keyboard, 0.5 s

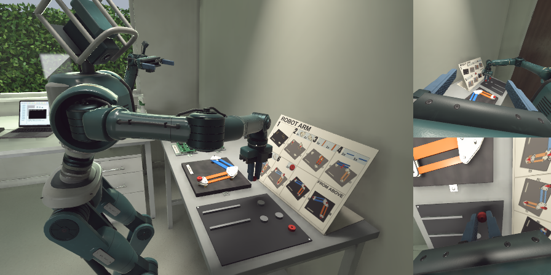R 182 431 736, 1 100 0, 88 -1 47, 20. L -206 70 1131, 80 7 -60, -60 12 -79, 110. Base. Camera 523, 1 36 93, 100 -2 0

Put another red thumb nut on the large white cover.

R> a27 f2 w73 q21 x20
